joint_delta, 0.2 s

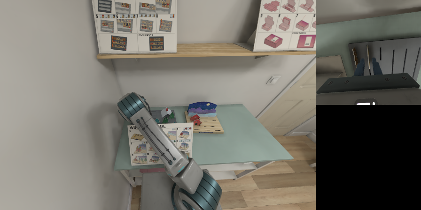R joints -45 57 -22 83 27 45 104, 569 310 72, 0 1 -100, 100 -1 0, 22. Torso joints 593. Base. Head -3 43. Camera 6 146 810, 73 -4 -68, -5 -100 0

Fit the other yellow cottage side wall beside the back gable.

R504518506495505487497500 B500500500
